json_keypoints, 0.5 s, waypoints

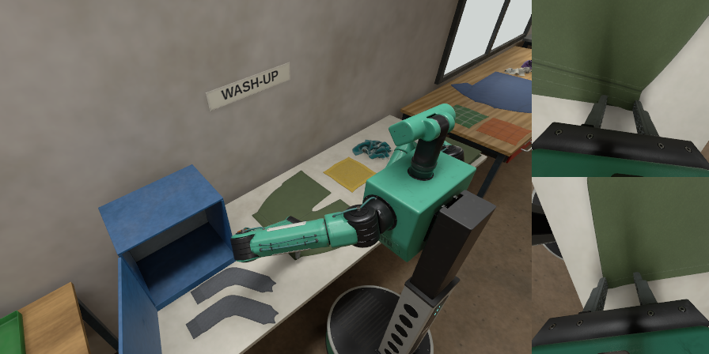R 291 -173 32, -1 1 -100, 100 0 -1, 45. L 408 271 26, 0 0 -100, -100 0 0, 45. Base. Camera -308 831 1326, 64 -40 -65, -58 -81 -8
{"right": {"points": [291.6, -174.0, 151.7, 258.3, -172.8, 32.0, 323.3, -172.8, 31.5]}, "left": {"points": [407.9, 270.6, 146.4, 375.1, 271.1, 26.5, 440.0, 270.9, 26.3]}, "base": [0.0, 0.0, 0.000]}

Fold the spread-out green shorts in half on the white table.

{"right": {"points": [291.9, -174.7, 136.4, 258.7, -173.6, 16.6, 323.7, -173.5, 16.2]}, "left": {"points": [408.7, 270.2, 132.2, 376.1, 270.6, 12.3, 441.1, 270.3, 12.2]}}
